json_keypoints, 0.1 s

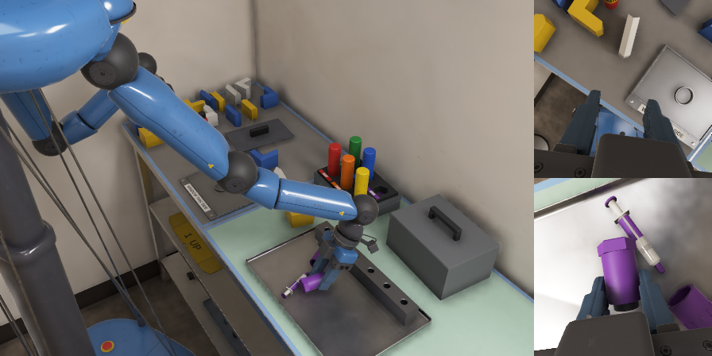R 283 -594 28, -40 26 -88, 55 83 0, 35. L 457 26 212, 34 0 -94, 0 -100 0, 50. Base. Camera -564 -1024 1104, 65 45 -62, 55 -83 -3
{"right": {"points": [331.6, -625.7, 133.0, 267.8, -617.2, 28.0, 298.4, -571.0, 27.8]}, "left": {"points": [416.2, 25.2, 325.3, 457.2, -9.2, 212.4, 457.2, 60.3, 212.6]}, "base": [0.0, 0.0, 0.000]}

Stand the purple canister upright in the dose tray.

{"right": {"points": [321.0, -620.9, 153.7, 269.6, -614.1, 43.1, 295.2, -576.1, 43.0]}, "left": {"points": [416.0, 25.8, 325.5, 457.0, -8.7, 212.6, 457.0, 60.8, 212.8]}}
